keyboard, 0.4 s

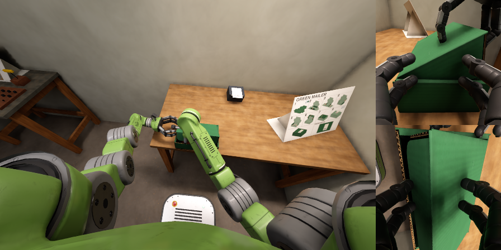R 13 632 372, 3 95 32, 8 -32 94, 64, tips 18 -41 146, 18 39 146, -18 38 146, -18 -43 147. L -77 655 432, 98 2 -18, -18 -4 -98, 64, tips 18 40 147, 18 -40 147, -18 -39 147, -18 40 147. Base. Camera 758, 0 83 56, 100 0 0

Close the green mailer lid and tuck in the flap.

R> f7 s3 i4 x16 thumb 0 -3 0 index 0 4 1 middle 0 4 1 ring 0 -3 0
